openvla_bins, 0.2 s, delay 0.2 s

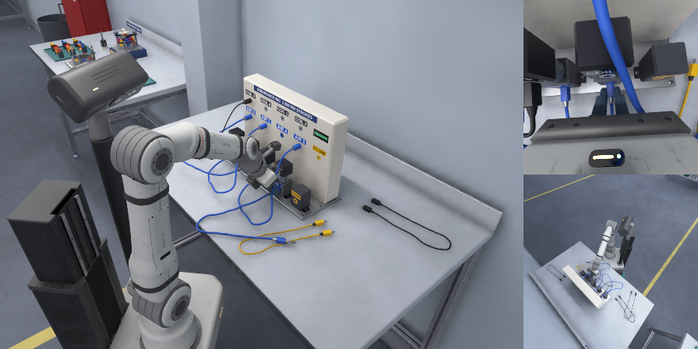R 35 50 1248, 39 54 75, 61 45 -65, 13. Base. Camera 811, 0 -81 -58

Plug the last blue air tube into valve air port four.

127 127 127 128 128 128 68 128 128 128
